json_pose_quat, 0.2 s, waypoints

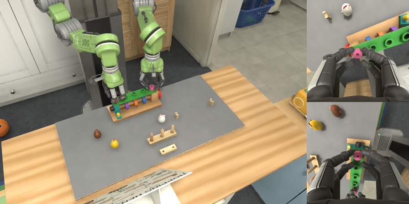R 447 -88 125, 0 0 -100, -99 -13 0, 16, tips 19 -16 146, 18 16 146, -18 16 146, -18 -16 146. L 443 86 124, 0 0 -100, -37 -93 0, 17, tips 19 16 146, 18 -16 147, -18 -16 147, -18 16 147. Base. Camera 1131 -249 869, -59 30 -75, 43 90 2
{"right": {"position": [0.447, -0.088, 0.125], "rotation": [0.000, -0.753, 0.658, 0.000], "gripper": 0.016, "thumb": [0.019, -0.016, 0.146], "index": [0.018, 0.016, 0.146], "middle": [-0.018, 0.016, 0.146], "ring": [-0.018, -0.016, 0.146]}, "left": {"position": [0.443, 0.086, 0.124], "rotation": [0.001, -0.982, 0.191, 0.001], "gripper": 0.017, "thumb": [0.019, 0.016, 0.146], "index": [0.018, -0.016, 0.147], "middle": [-0.018, -0.016, 0.147], "ring": [-0.018, 0.016, 0.147]}, "base": [0.000, 0.000, 0.000]}

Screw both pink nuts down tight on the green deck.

{"right": {"position": [0.446, -0.088, 0.120], "rotation": [0.000, -0.840, 0.543, 0.000], "index": [0.018, 0.017, 0.146]}, "left": {"position": [0.443, 0.085, 0.118], "rotation": [0.002, -0.999, 0.048, -0.002], "index": [0.018, -0.017, 0.146], "middle": [-0.018, -0.017, 0.146], "ring": [-0.018, 0.017, 0.147]}}
